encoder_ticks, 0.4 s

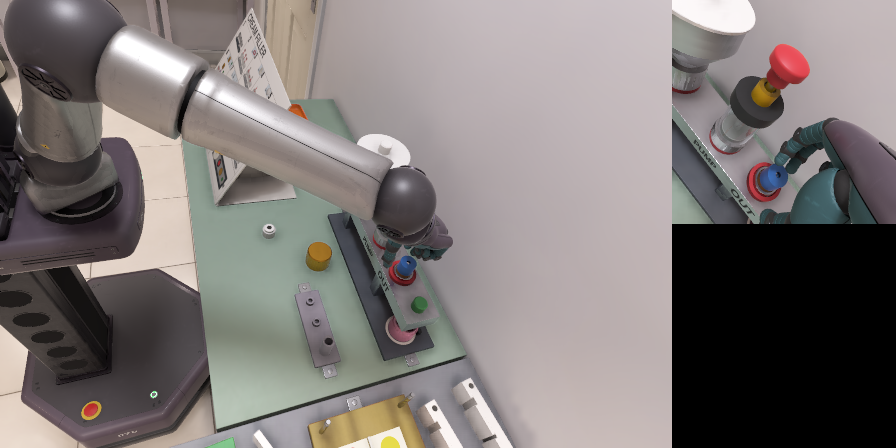R joints 59 38 32 71 14 55 -62, 574 -292 982, 0 1 -100, 94 34 0, 43, tips 15 17 125, 23 76 125, 7 76 125, -10 41 66, -22 39 60. Torso joints 585. Base. Camera 258 -582 1476, 34 56 -75, 93 -31 19
2720,2486,2413,2855,2205,2668,1337,43,15,17,125,23,76,125,7,76,125,-10,41,66,-22,39,60,585,0,0,2048

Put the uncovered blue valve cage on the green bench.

2675,2533,2390,2848,2188,2594,1368,37,15,23,125,23,70,125,7,70,125,-10,41,66,-21,39,60,585,0,0,2048
